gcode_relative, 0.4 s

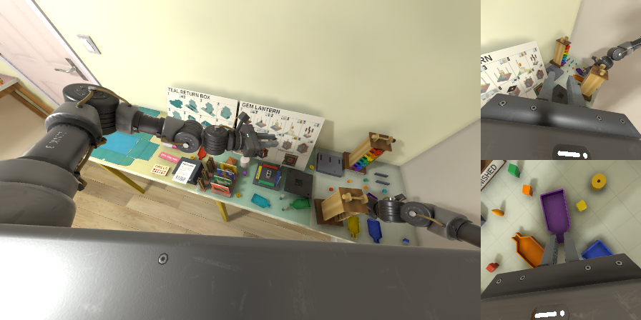R 365 -594 28, 33 -30 -90, -68 -73 0, 14. L 490 -95 350, 27 -92 -28, -96 -28 1, 25. Base. Camera 119 3 798, 53 3 -85, 5 -100 0

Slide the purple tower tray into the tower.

T1 G91 G1 X-48.0 Y29.4 Z28.1 A0.0 B0.1 C6.6 S0.0
